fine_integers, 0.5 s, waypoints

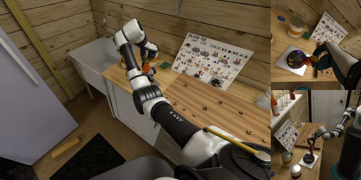R 612 -313 1138, 0 1 -100, 23 -97 -1, 21, tips 14 29 124, 24 64 126, 6 65 125, -11 43 56, -22 42 51. Base. Head -21 48. Camera 67 -31 1548, 62 -24 -75, -36 -93 0
61180,-31343,113808,-31135,-3638,-15,2053,1445,2911,12449,2391,6439,12550,582,6489,12508,-1052,4263,5612,-2189,4150,5120,0,0,0,-3674,8392

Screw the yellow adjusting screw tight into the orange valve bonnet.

61237,-31405,113798,-31433,446,54,2560,1433,2551,12459,2385,6755,12557,585,6812,12530,-1027,4252,5618,-2126,4100,5147,-1,15,7,-3642,8384
